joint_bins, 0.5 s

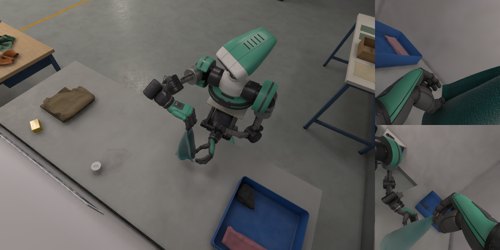R joints 108 12 -37 44 106 -108 -51, 530 -48 463, -3 26 -96, -20 94 26, 0, tips 17 44 122, 21 58 126, 5 53 123, -12 51 122, -27 54 110. L joints 17 9 -37 125 -37 -62 123, 539 20 200, 78 -59 -21, -61 -79 -1, 25, tips 15 -27 125, 21 -67 125, 4 -67 125, -13 -67 122, -27 -70 109. Torso joints 241. Base. Camera 978 168 1161, -51 -25 -82, -50 86 5

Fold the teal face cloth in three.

128 128 128 128 128 128 128 0 128 128 128 128 128 128 128 128 128 128 128 128 128 128 128 130 137 129 130 139 130 129 72 128 129 128 128 126 128 128 127 128 128 127 128 127 127 128 129 128 128 128
